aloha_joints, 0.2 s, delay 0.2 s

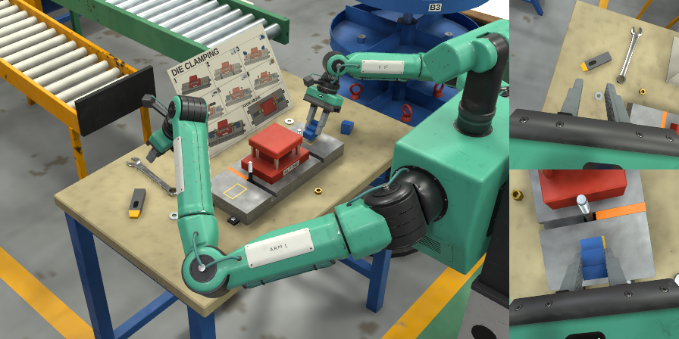R joints 70 47 -72 96 -83 75 -46, 615 -185 79, -1 46 -89, 100 0 -1, 30. L joints 62 47 -36 102 -130 97 38, 695 359 245, 57 6 -82, 10 -99 0, 32. Torso joints 656. Base. Camera -400 1186 1245, 53 -58 -62, -74 -67 -1
[1.074, 0.825, -0.634, 1.781, -2.272, 1.699, 0.660, 0.29, 1.221, 0.826, -1.256, 1.668, -1.456, 1.311, -0.804, 0.27, 0.656, 0.000, 0.000, 0.000]

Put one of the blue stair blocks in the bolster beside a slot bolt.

[1.073, 0.825, -0.634, 1.782, -2.271, 1.699, 0.660, 0.29, 1.204, 0.828, -1.262, 1.674, -1.476, 1.287, -0.802, 0.00, 0.656, 0.000, 0.000, -0.001]
